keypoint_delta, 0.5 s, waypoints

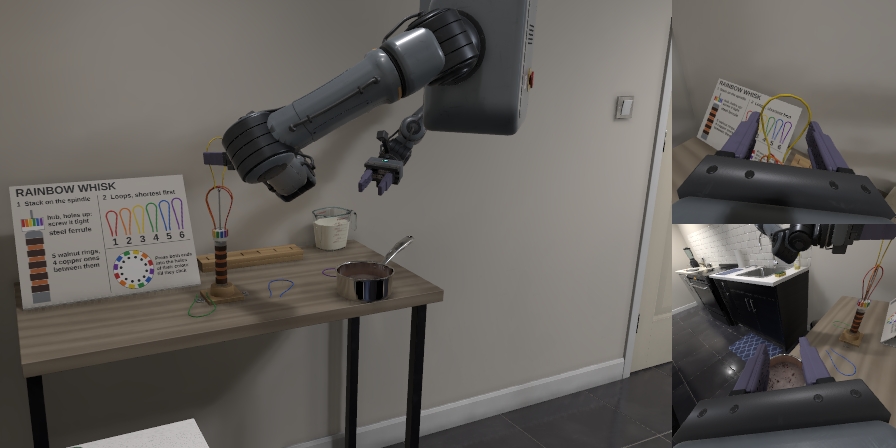R 98 361 1693, -38 29 -88, -92 -7 38, 43. L -263 263 1544, -77 11 63, 64 0 77, 65. Base. Camera 617, 0 26 96, 100 -2 0

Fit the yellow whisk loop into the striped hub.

R500500500 L501573501492498493504498506 B500500500
